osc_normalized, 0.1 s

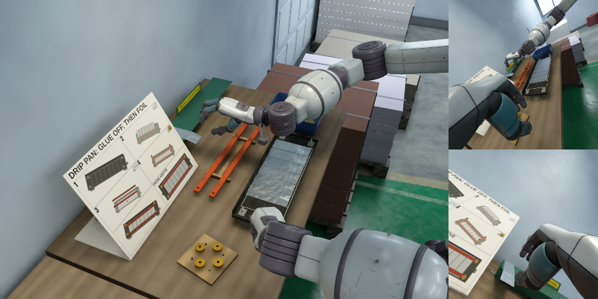R 929 94 135, 70 0 -71, 71 0 70, 36, tips 21 29 153, 30 86 154, 6 86 154. L 583 517 163, 10 -14 -99, -57 81 -17, 34, tips 21 -31 153, 30 -85 155, 6 -85 154. Base. Camera 425 1113 962, 31 -71 -64, -92 -40 0

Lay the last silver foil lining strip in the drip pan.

[0.055, 0.002, -0.088, 0.000, 0.000, 0.000, 0.40, 0.000, 0.000, 0.000, 0.000, 0.000, 0.000, 0.000, 0.000, 0.000, 0.000, 0.000, 0.000, 0.000, 0.000, 0.000, 0.43, 0.000, 0.000, 0.000, 0.000, 0.000, 0.000, 0.000, 0.000, 0.000, 0.000, 0.000, 0.000]
